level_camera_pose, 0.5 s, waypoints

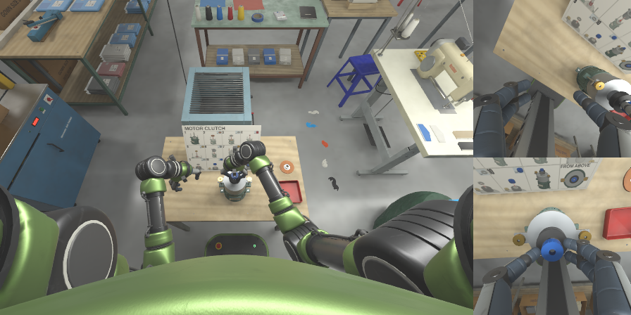R -9 833 333, 1 100 -1, 100 -1 5, 36, tips 0 -27 145, 12 26 146, -12 26 147. L -212 785 280, 0 100 0, 87 0 50, 66, tips 0 42 145, 12 -41 147, -12 -41 147. Base. Head 0 63. Camera 1824, 0 89 45, 100 0 0
R498708333501600499600499505036t500500500i500500500m500500500 L447696320500600500587500550066t500500500i500500500m500500500 B500500500 E500500

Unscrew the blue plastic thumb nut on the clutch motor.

R497709334500600500567500426029t500503500i500497500m500496500
